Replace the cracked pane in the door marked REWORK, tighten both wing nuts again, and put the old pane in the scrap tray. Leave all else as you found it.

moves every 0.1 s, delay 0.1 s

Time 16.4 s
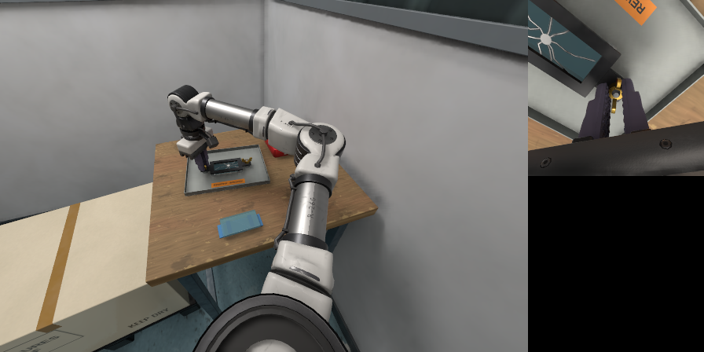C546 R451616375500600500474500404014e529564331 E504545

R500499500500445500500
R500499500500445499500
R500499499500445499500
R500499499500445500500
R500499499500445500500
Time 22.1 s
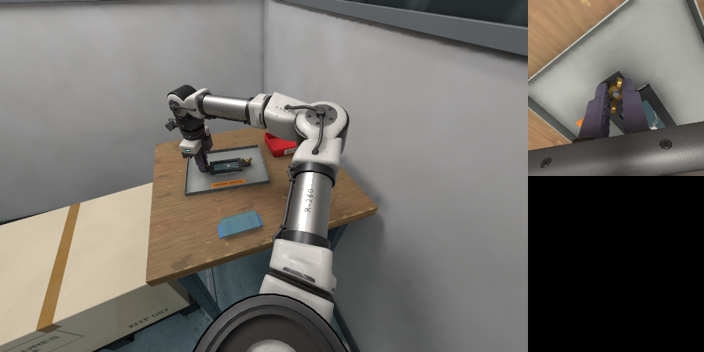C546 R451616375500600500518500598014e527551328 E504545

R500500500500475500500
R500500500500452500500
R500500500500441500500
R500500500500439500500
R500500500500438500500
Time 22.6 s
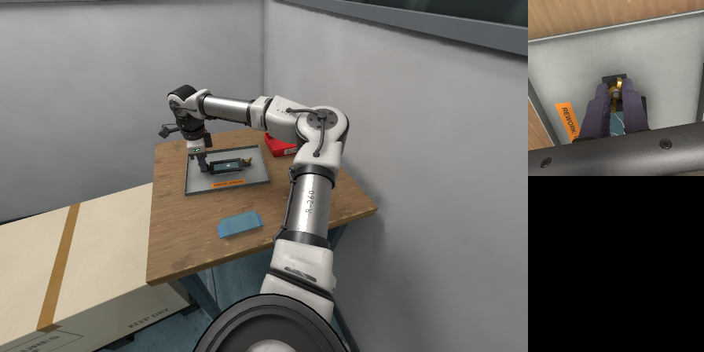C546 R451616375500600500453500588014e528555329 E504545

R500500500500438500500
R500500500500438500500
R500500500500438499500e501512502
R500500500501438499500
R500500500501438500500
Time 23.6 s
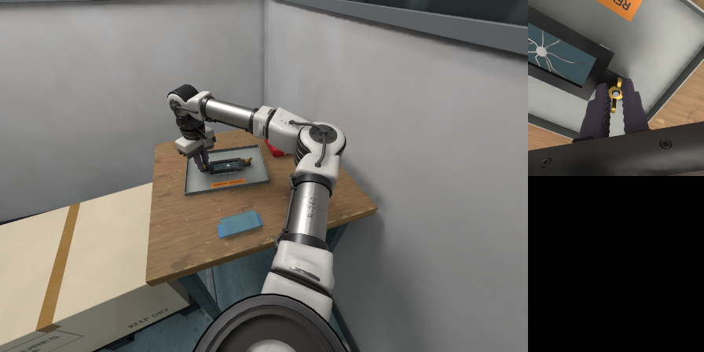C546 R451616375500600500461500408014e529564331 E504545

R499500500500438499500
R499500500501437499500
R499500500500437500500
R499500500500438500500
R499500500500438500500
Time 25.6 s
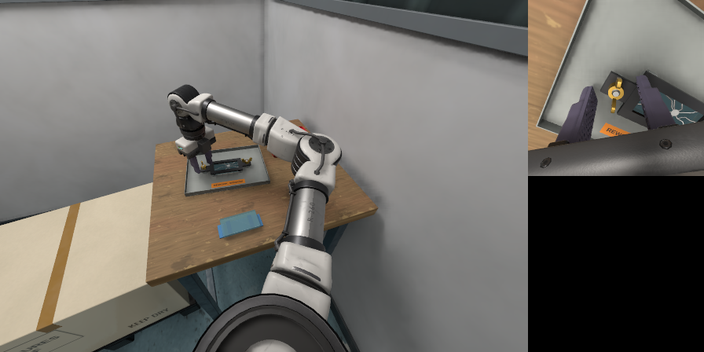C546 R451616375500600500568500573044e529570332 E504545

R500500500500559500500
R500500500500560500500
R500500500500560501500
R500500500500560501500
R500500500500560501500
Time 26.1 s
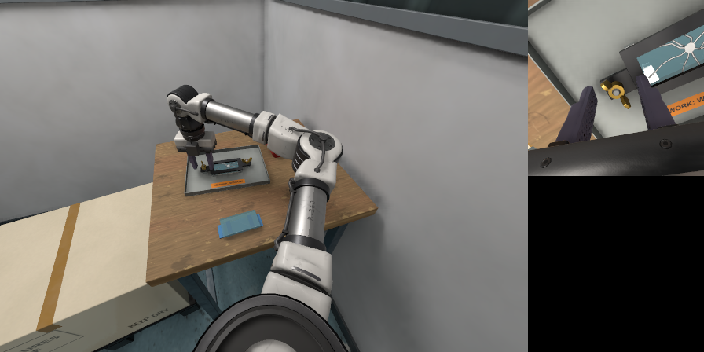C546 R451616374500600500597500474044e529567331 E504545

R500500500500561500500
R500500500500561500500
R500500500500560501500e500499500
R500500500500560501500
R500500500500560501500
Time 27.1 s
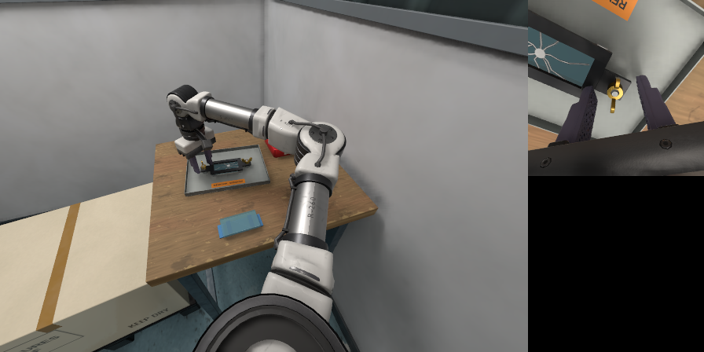C546 R451616374500600500423500436044e529562330 E504545

R500499500500560500500
R501500500500560500500
R500500500500560500500
R500500500500560501500e499494499
R500500500500560501500
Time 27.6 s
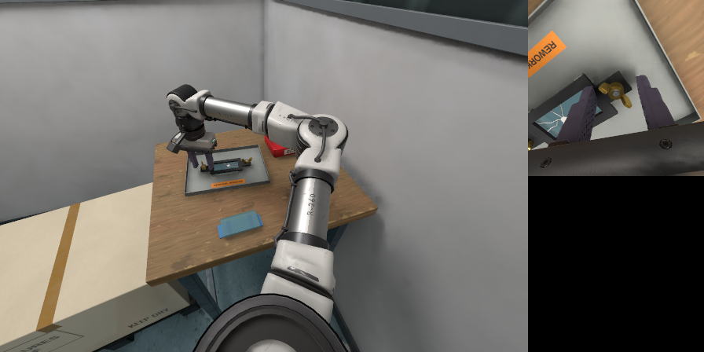C546 R451616374500600500408500539044e529557330 E504545

R500500500500560501500
R500500500500560500500
R500500500499561500500
R500500500500558501500
R500500500500545500500e499495499
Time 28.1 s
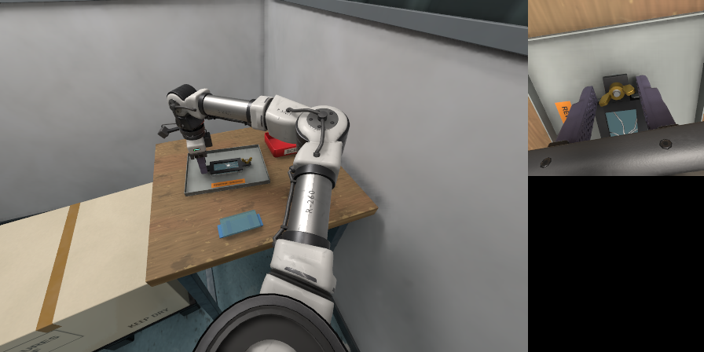C546 R451616374500600500491500600044e528552328 E504545

R500500500500529500460
R499500501500514500460
R500500500500505500460
hold
hold
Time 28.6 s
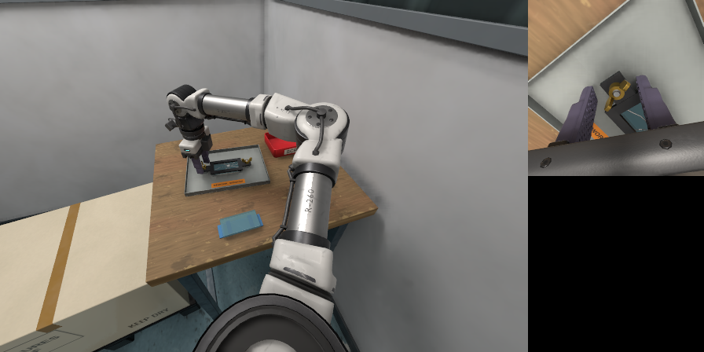C546 R451616374500600500519500598044e528552328 E504545

hold
hold
R500500500500499500462
hold
hold
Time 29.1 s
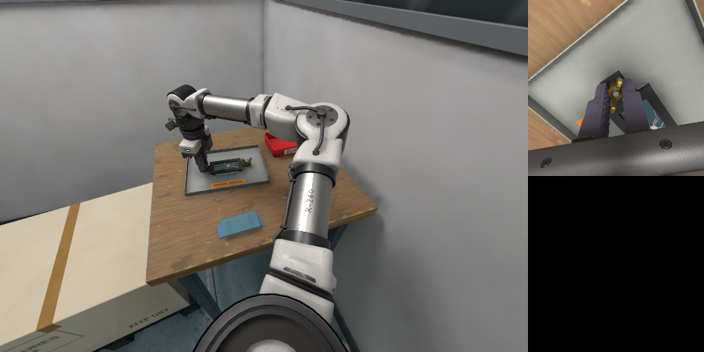C546 R451616375500600500518500598014e528552328 E504545

R500500500500496500500
R500500500500475500500
R500500500500453500500
R500500500500441500500
R500500500500438500500
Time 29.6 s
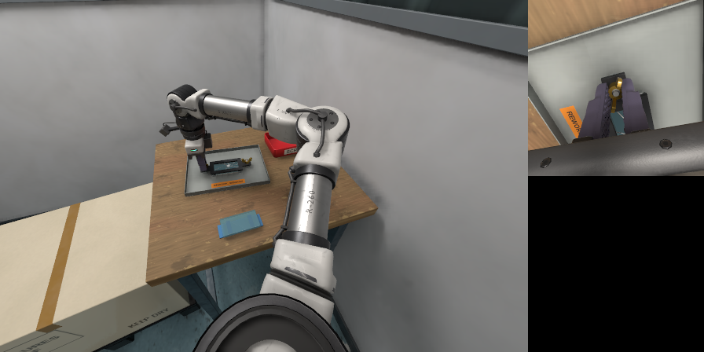C546 R451616374500600500463500593014e528554329 E504545

R500500500500438500500
R500500500500438499500
R500500500500438499500
R500500500500438500500
R500500500500438500500
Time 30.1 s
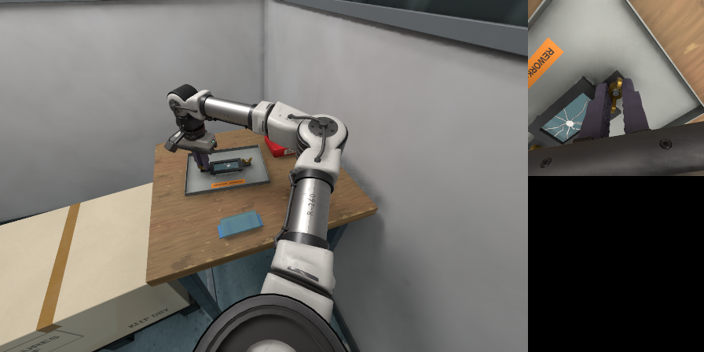C546 R451616374500600500400500506014e529559330 E504545

R500500500500438500500
R500500500500438500500
R500500500501438500500
R500500500501438500500e500510502
R500500500500438499500
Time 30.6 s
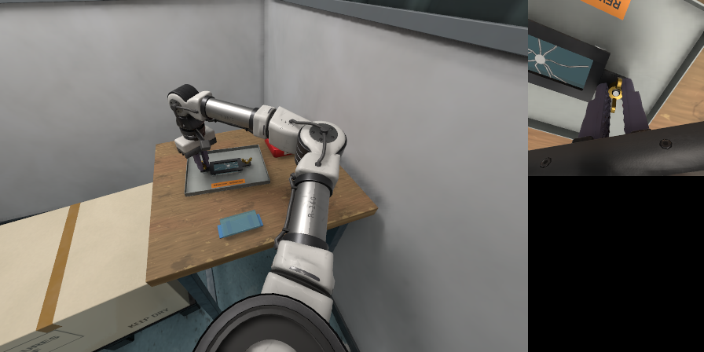C546 R451616375500600500451500413014e529563331 E504545

R500500500500438499500
R500500500500438500500
R500500500500438500500
R500500500500438500500
R500500500500438500500
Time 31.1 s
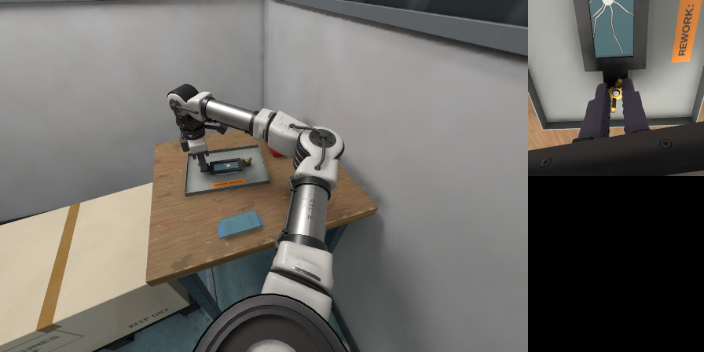C546 R451616375500600500557500418014e529566331 E504545

R500500500501438500500
R500500500501438500500
R500500500500438499500
R500500500500438499500
R500500500500438499500
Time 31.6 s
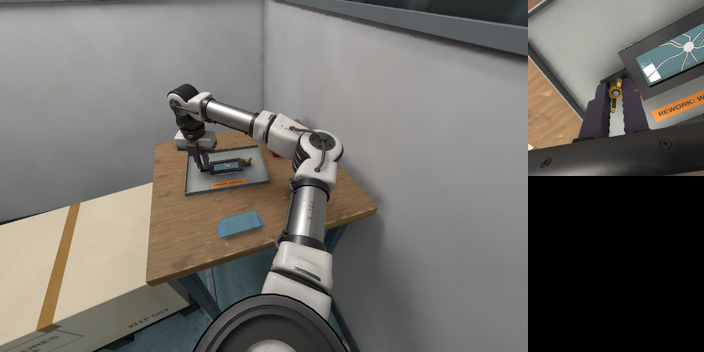C546 R451616375500600500599500516014e529568331 E504545

R500500500500438499500
R500500500500442500530e499506501
R500500500500463500500
R500500500501485500500
hold
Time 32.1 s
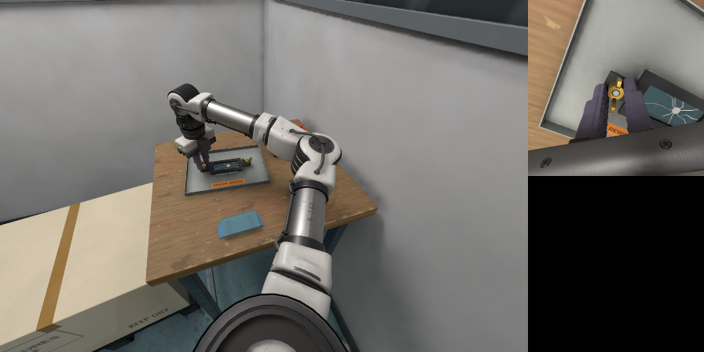C546 R451616375500600500559500581032e529570332 E504545

hold
hold
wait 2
R500500500500524500500
R500500500500549500500
R500500500500560500500
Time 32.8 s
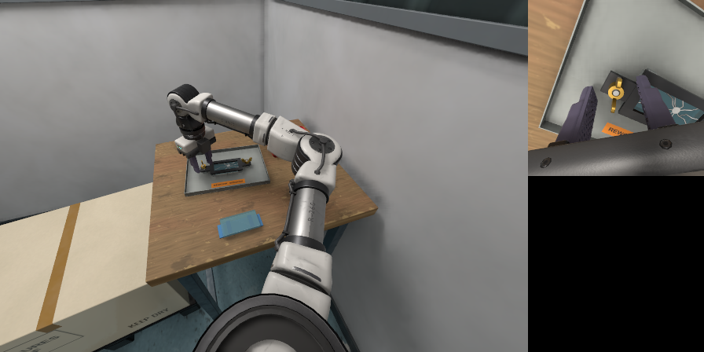C546 R451616375500600500575500566044e529569332 E504545

R500500500499560500500
R500500500499560501500
R500500500500560501500
R500500499500560500500e500499500
R500500500500560500500
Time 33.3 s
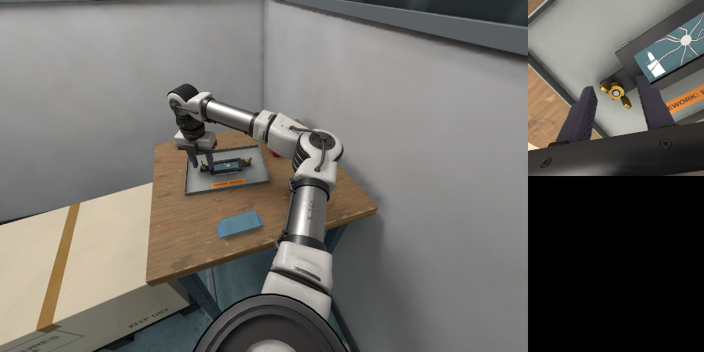C546 R451616375500600500593500464044e529567331 E504545

R500500500500560500500
R500500500500561501500
R500499500500561501500
R500500500500560500500
R500500500500560500500
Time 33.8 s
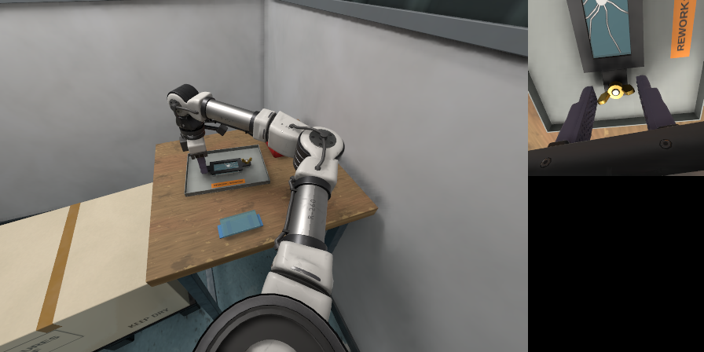C546 R451616374500600500510500401044e529565331 E504545

R500500500500560500500
R500500500500560500500
R500500500500560500500
R500500500500560501500
R500500500500560501500e501496499
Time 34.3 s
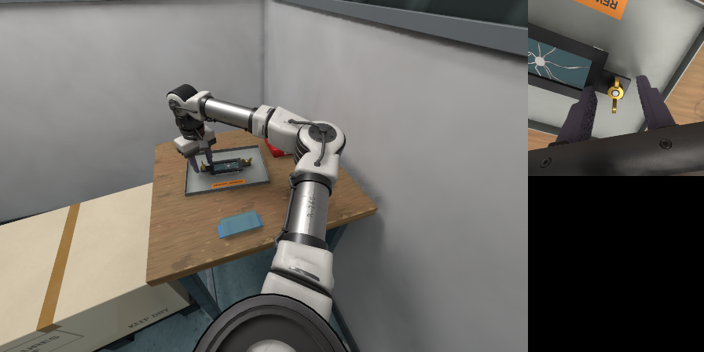C546 R451616374500600500417500445044e529561330 E504545

R500500500500561500500
R500500500500561500500
R500500500500560500500
R500500500500560500500
R500500500500560500500
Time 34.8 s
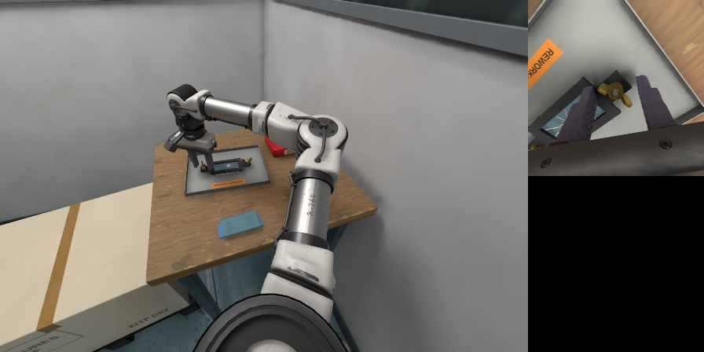C546 R451616375500600500413500549044e529557330 E504545

R500499500500560501500
R500500500500560501500
R500500500500558500500e499493498
R500500500500545500500
R500500500500529500460
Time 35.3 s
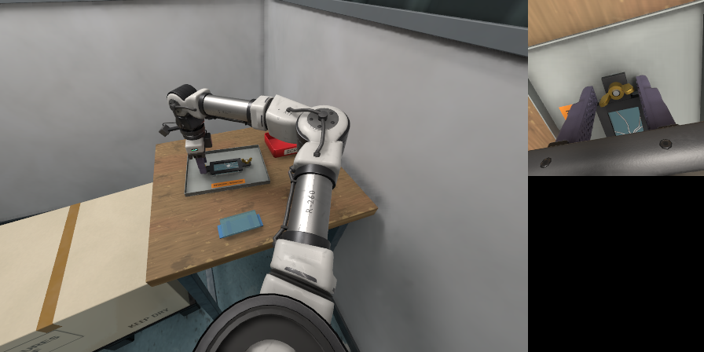C546 R451616374500600500500500600044e528553329 E504545

R500500500500514500460
R500500500500505500460
R500500500
hold
R500500500500499500470
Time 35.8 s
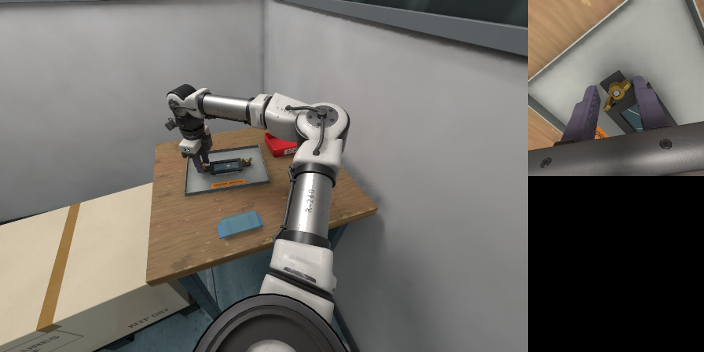C546 R451616374500600500519500598023e528552328 E504545

R500500500
hold
R500500500500496500500
R500500500500477500500
R500500500500457500500
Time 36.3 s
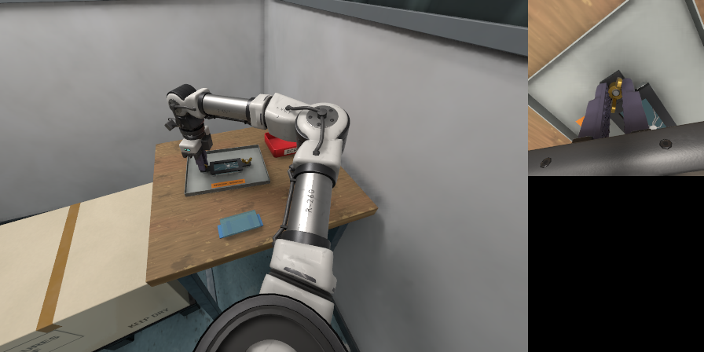C546 R451616374500600500513500599014e528552329 E504545

R500500500500446500500
R500500500500443500500
R500500500500443500500
R500500500500443499500
R500500500500443499500
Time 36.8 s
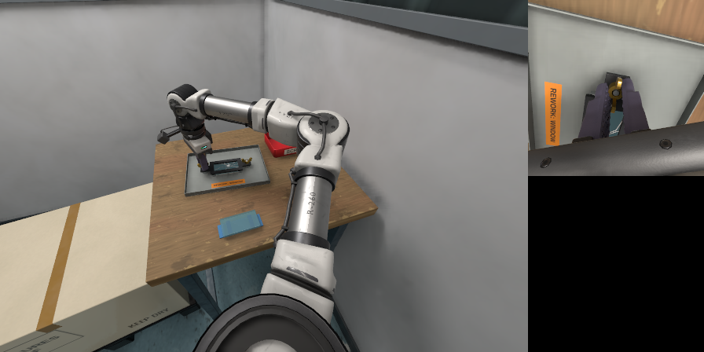C546 R451616374500600500425500566014e529557330 E504545

R500500500500443500500
R500500500500443500500
R500500500500443499500
R500500500500444500500e500510502
R500500500500444500500
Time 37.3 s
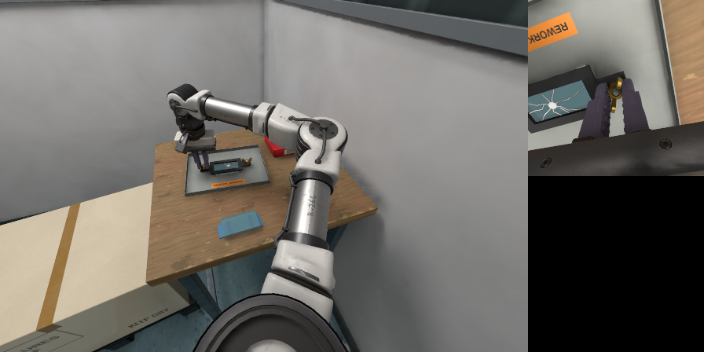C546 R451616374500600500405500469014e529561330 E504545

R500500500500443500500
R500500500500443500500
R500500500501443500500
R500500500501443500500
R500500500500443499500
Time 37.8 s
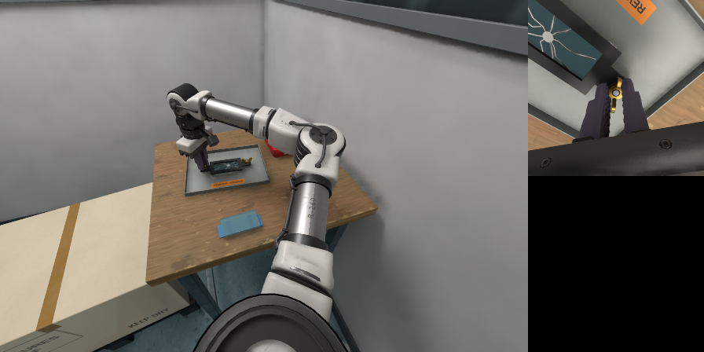C546 R451615374500600500477500403014e529564331 E504545

R500500500500443499500
R500500500500443500500
R500500500500443500500
R500500500500443500500
R500499500500447500500
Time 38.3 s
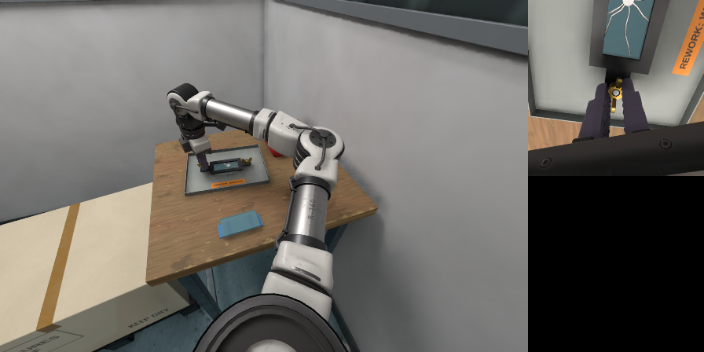C546 R451615374500600500572500431014e529566331 E504545

R500498500500466500500
R499496500
hold
hold
hold
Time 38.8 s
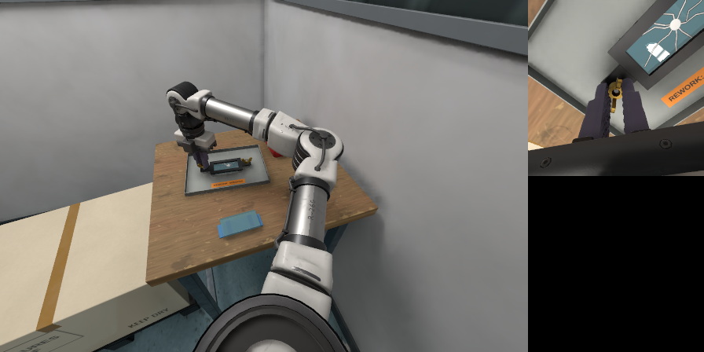C546 R451614374500600500593500465014e529566331 E504545

R500494500
R501488499500501500500
R501488497500507500500
R501494493500517500500e503498499
R502498488500533500500e506498498
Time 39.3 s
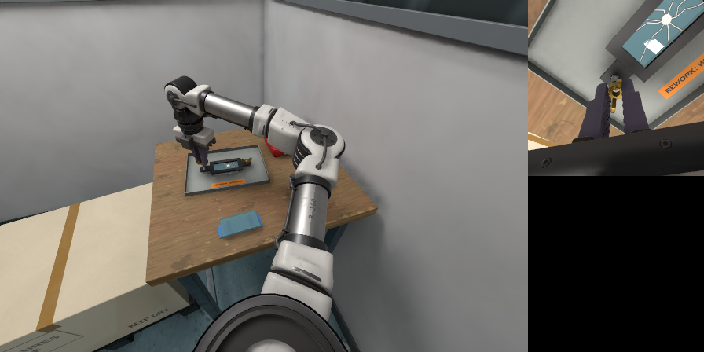C546 R451610373500600500589500454014e529564331 E504545

R504499483500547500500e510496496
R505499479500555500500
R504500478500557500500
R504503480500553501500
R503507484500544501500
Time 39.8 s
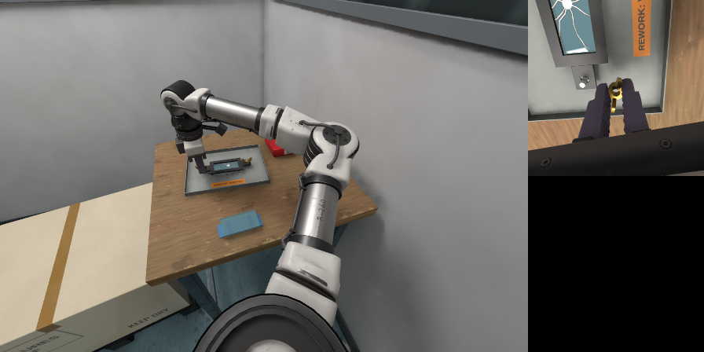C546 R453610363500600501516501401014e535561328 E504545

R503516490499528500500
R501525496499513500500
R500524499
R500516500
R500507500
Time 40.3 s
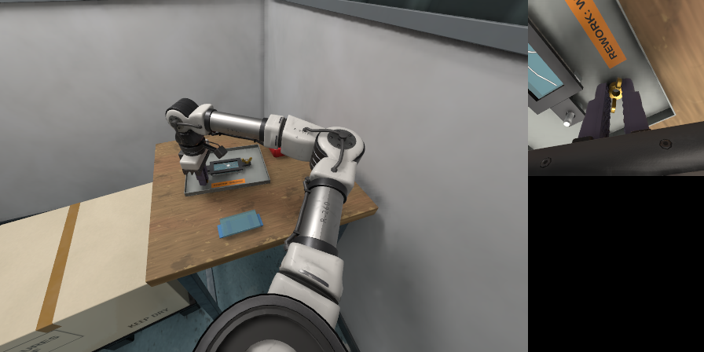C546 R453620360500600500490500400014e537564328 E504545

hold
hold
R500500500500500500516
hold
hold
hold
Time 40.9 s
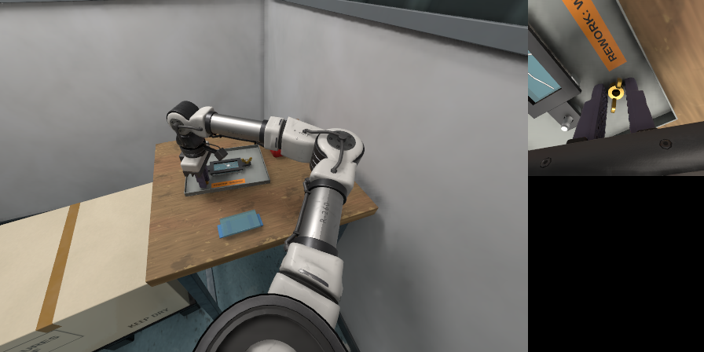C546 R453620360500600500490500400030e537565328 E504545

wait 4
R500498500
R500494500
R500488500
R500482500
R502475501500504500500
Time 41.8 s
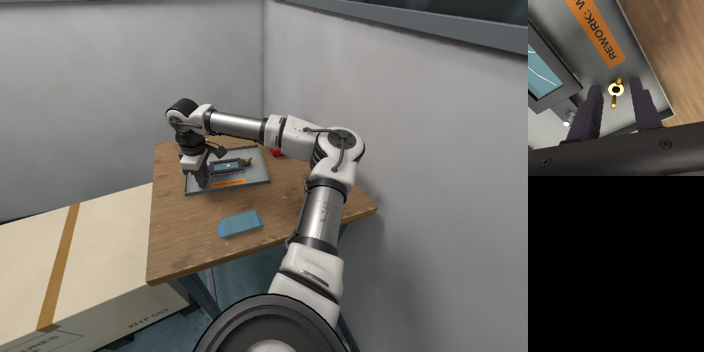C546 R453617360500600500490500400030e537562328 E504545

R504472503500511500514
R511480508500526500500
R518492512500541500500
R523499515500552500500e512494493
R525500516500557500500
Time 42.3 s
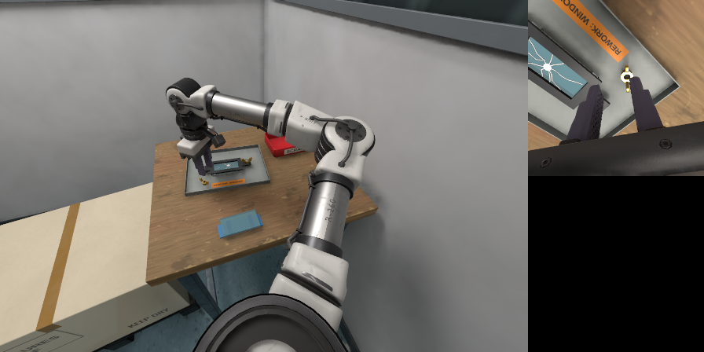C546 R459608364500600500448500415040e541556325 E504545

R525500516500558500500
R525500517500559500500
R525501517500559500500
R525500516500559500500
R525500516500558500500
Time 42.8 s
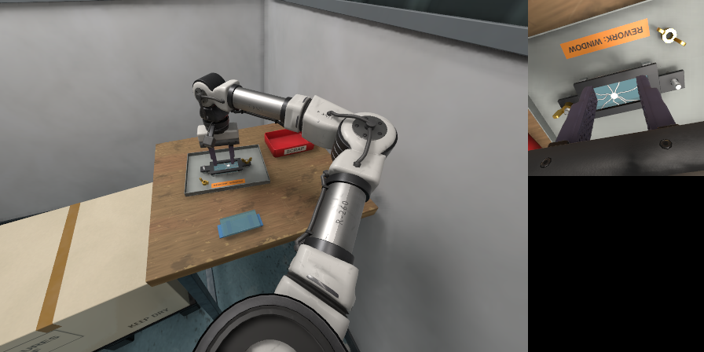C546 R472608373500600500400500505044e546551320 E504545

R525500516501558500500
R524500516501557500500
R523500515500554500500
R518500512500541500500
R511500508500527500500
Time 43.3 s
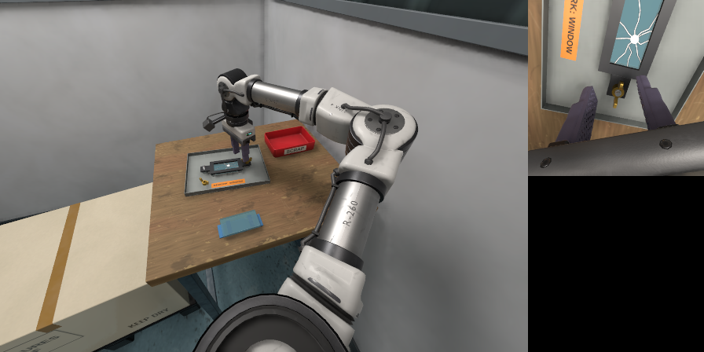C546 R485608381500600500451500587044e548547317 E504545

R505500503500513500500
hold
R500500500
hold
R500501500
R500508500e503507501
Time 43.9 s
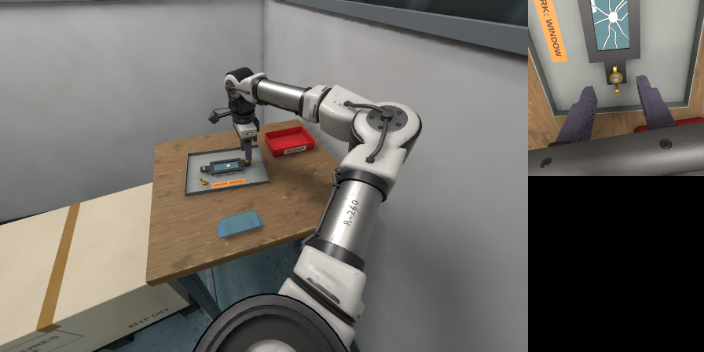C546 R487608382500600500466500594044e549546317 E504545

R500516500
R500520501500501500500
R500519500
R499512500
hold
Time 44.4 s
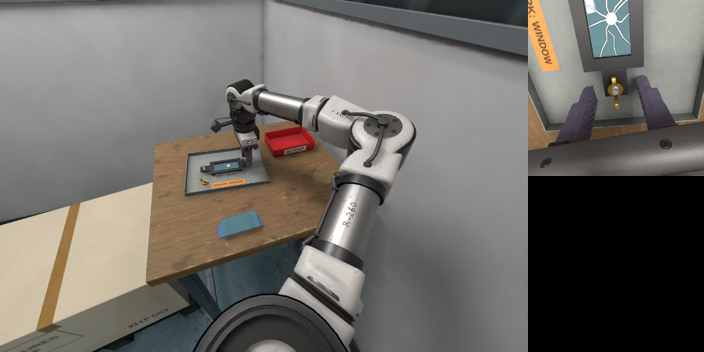C546 R487617382500600500467500594044e549551318 E504545

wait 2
R500500500500500500460
R500500500500500500460
R500500500500500500460
R500500500500500500465
hold
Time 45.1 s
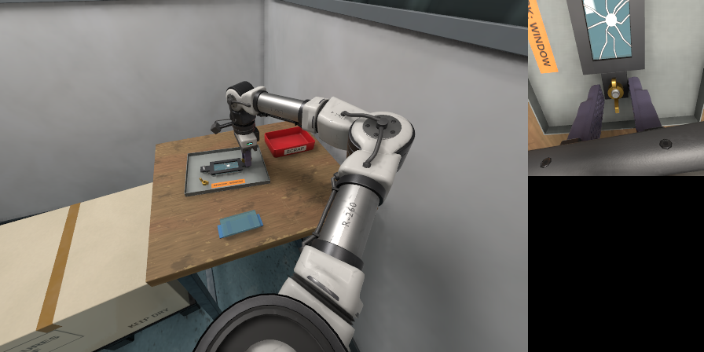C546 R487617382500600500467500594016e549551318 E504545

hold
R500500500500487500500
R500500500500465500500
R501500500500449500500
R501500500500443500500
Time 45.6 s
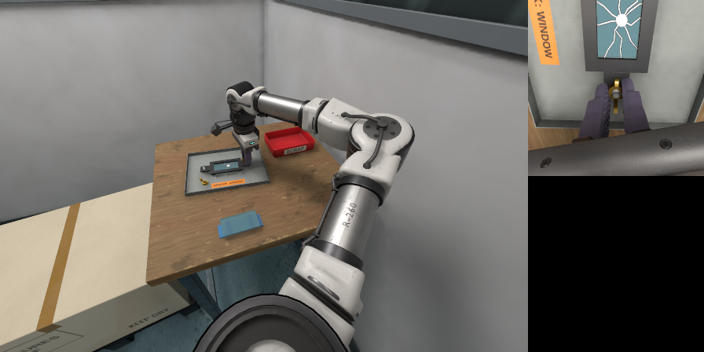C546 R487617382500600500438500579014e550553318 E504545

R500500500500442500500
R500500500500442500500
R500500500500443500500
R500500500500443500500
R500500500500442500500
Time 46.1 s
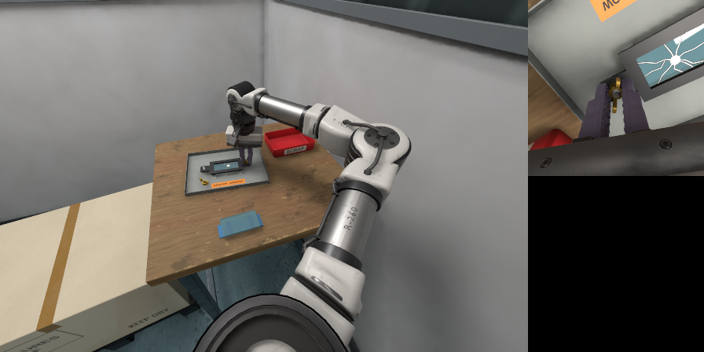C546 R487617382500600500401500487014e551558319 E504545

R500500500500442500500
R500500500500442499500
R500500500500442499500
R500500500500442500500
R500500500500443500500
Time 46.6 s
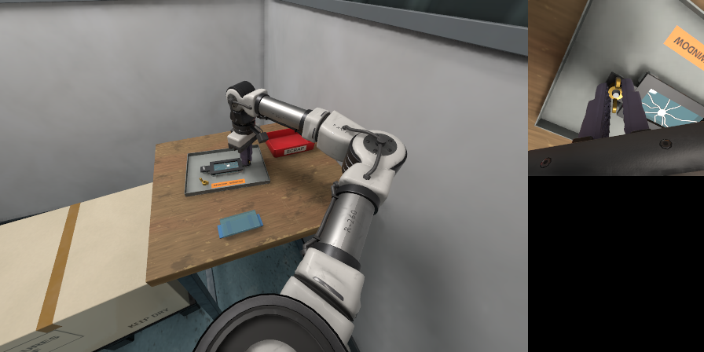C546 R487617382500600500462500407014e552562320 E504545

R500500500500443500500
R500500500500442500500
R500500500500442500500
R500500500500442500500
R500500500500442499500
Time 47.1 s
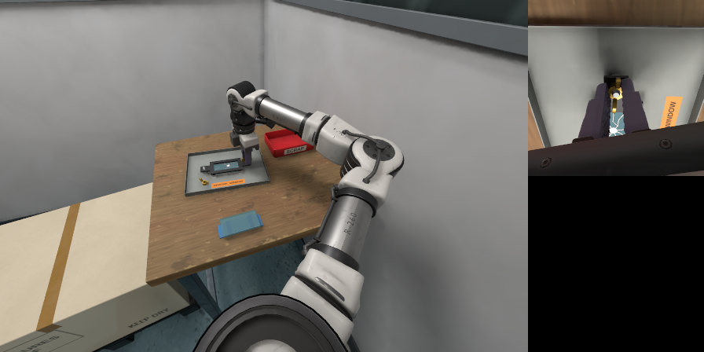C546 R487617382500600500561500421014e552565320 E504545

R500500499500442499500
R500500499500443500500
R500500499500443500500
R501500500500442500500e500507501
R501500500500442499500
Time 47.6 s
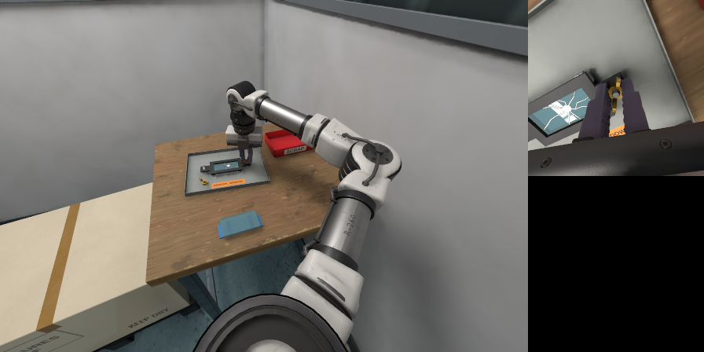C546 R487616382500600500599500513014e552567320 E504545

R501500500500455499530
R501500500500477499500
hold
hold
hold
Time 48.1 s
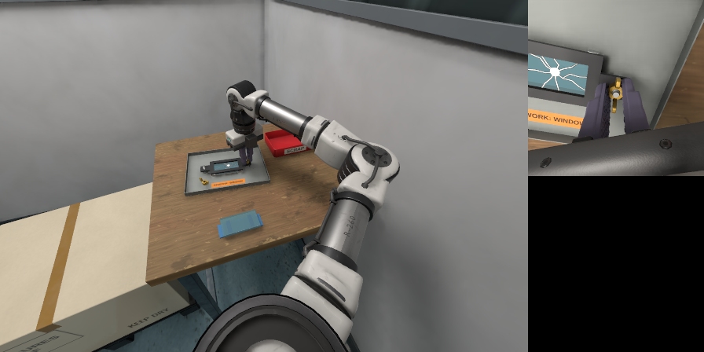C546 R487616382500600500580500561028e552568321 E504545

hold
hold
hold
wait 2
R499500499500524500500
R499500499500549501500
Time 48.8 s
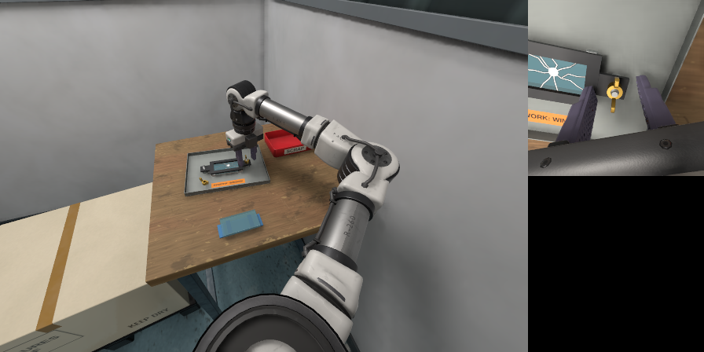C546 R487616382500600500582500558044e552568321 E504545

R499499499500560501500
R500499500500561501500
R500500500500561500500
R500501500500561500500e500499500
R500500500500561501500
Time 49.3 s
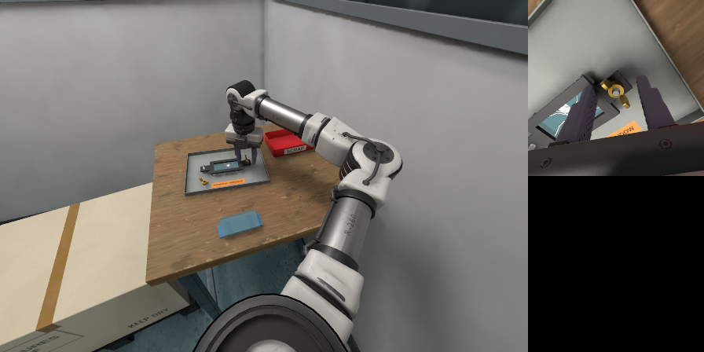C546 R487616382500600500589500455044e552565320 E504545

R500500500500561501500
R501500500500561500500
R500500500500561500500
R500500500500561501500
R500500500500561501500
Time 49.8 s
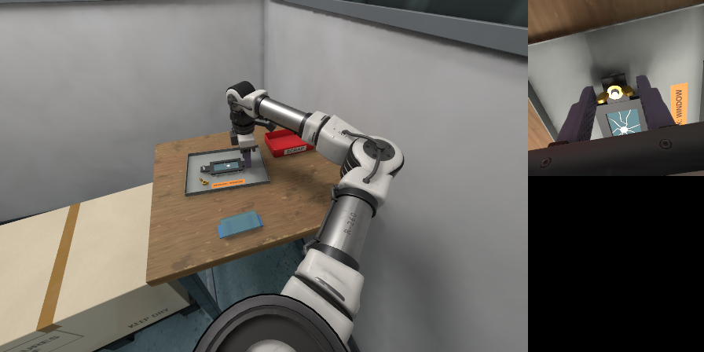C546 R487616382500600500500500400044e552563320 E504545

R500500500500561500500
R500499500500557500460
R500500500500536500460
R500500500500514500460
hold
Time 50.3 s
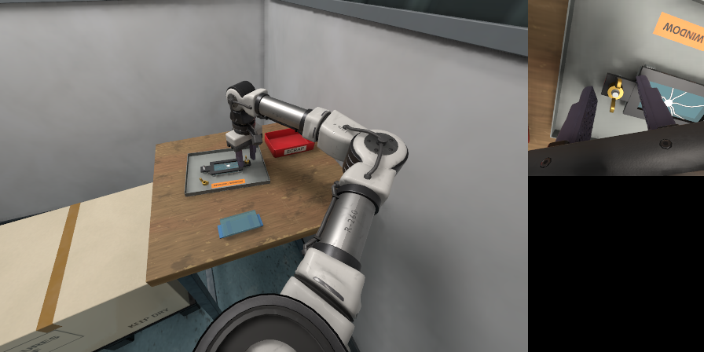C546 R487617382500600500423500436044e551560320 E504545

R500500500500500500460
R500500500
hold
hold
R500500500500496500500
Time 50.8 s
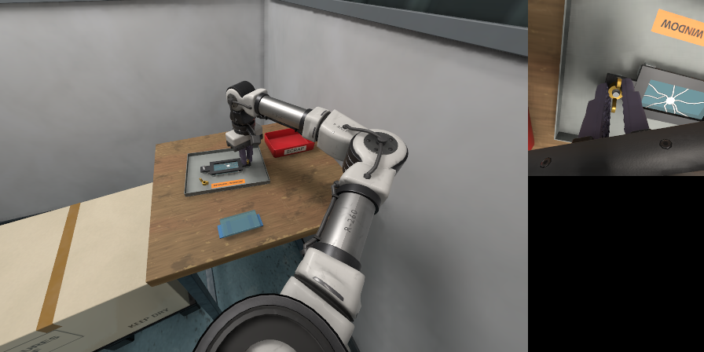C546 R487616382500600500423500436014e551560319 E504545

R500500500500475500500
R500500500500452500500
R500500500500441500500
R500500500500439500500
R500500500500438500500
